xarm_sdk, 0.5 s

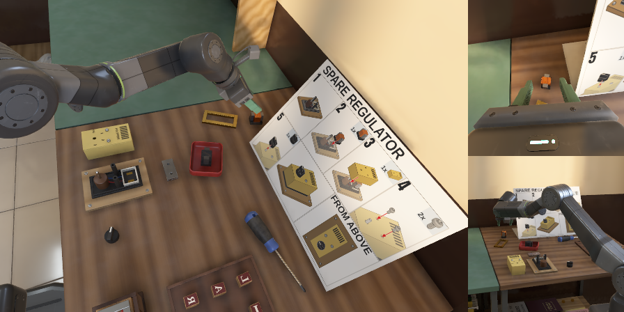R 442 -758 833, 1 -66 -75, -100 -1 0, 55. Camera -70 -470 1363, 52 -27 -81, -30 -95 12
arm.set_servo_cartesian([441.9, -758.4, 832.9, 179.8, -41.6, -89.1])
arm.set_gripper_position(426)

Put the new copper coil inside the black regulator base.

arm.set_servo_cartesian([444.9, -765.0, 832.7, 180.1, -42.0, -88.6])
